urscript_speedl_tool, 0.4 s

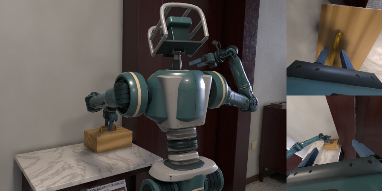R 296 45 1560, -80 35 49, 55 10 83, 110. L -214 449 1700, -19 91 37, 54 41 -74, 40. Base. Camera 582, 0 14 99, 100 -2 0

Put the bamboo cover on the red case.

speedl(in_tool([0.000, 0.000, 0.000, 0.00, 0.00, 0.00]), a=5) # right
rq_move(0) # right
speedl(in_tool([-0.006, 0.036, -0.147, 0.00, 0.00, 0.00]), a=5) # left
rq_move(71) # left
set_base([0.000, 0.000, 0.000])
